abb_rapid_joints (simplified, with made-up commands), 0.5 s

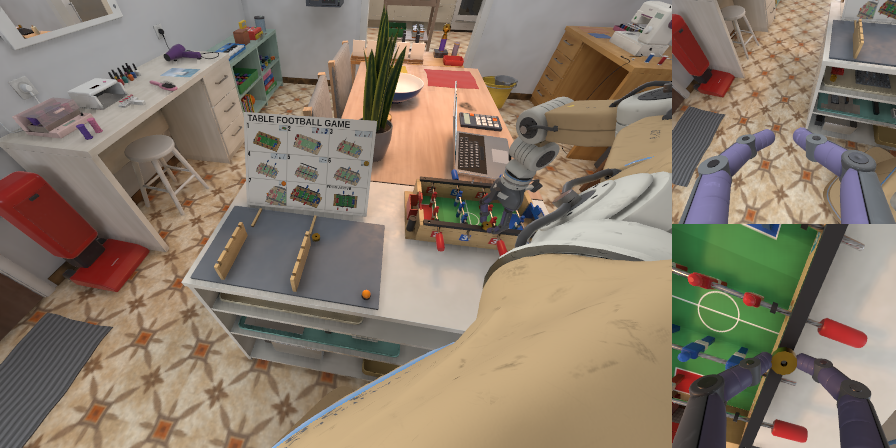R joints 19 90 -48 65 -63 13 -82, 185 -698 99, -1 0 -100, -86 51 1, 19, tips 0 -18 145, 0 18 146. L joints -9 58 22 115 -65 -5 153, 407 381 216, 63 -44 -64, -57 -82 0, 17, tips 0 17 146, 0 -17 146. Torso joints 536. Base. Head -40 48. Camera 77 -52 654, 51 -43 -74, -64 -77 0
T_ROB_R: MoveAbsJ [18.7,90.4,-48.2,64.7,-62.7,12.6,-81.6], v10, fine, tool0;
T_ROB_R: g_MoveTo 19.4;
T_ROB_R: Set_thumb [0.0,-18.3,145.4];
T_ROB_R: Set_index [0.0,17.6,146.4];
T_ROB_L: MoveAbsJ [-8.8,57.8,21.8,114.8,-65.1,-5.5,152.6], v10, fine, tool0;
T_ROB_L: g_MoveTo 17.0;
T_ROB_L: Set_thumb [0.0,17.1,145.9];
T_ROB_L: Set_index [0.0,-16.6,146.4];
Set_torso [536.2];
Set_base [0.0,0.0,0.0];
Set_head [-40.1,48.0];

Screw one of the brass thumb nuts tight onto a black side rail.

T_ROB_R: MoveAbsJ [18.7,90.3,-47.8,64.2,-63.0,12.8,-19.4], v10, fine, tool0;
T_ROB_R: g_MoveTo 4.7;
T_ROB_R: Set_thumb [0.0,-8.3,141.7];
T_ROB_R: Set_index [0.0,1.1,139.6];
T_ROB_L: g_MoveTo 17.4;
T_ROB_L: Set_thumb [0.0,17.3,145.9];
T_ROB_L: Set_index [0.0,-16.8,146.5];
Set_base [-0.1,-0.1,0.0];
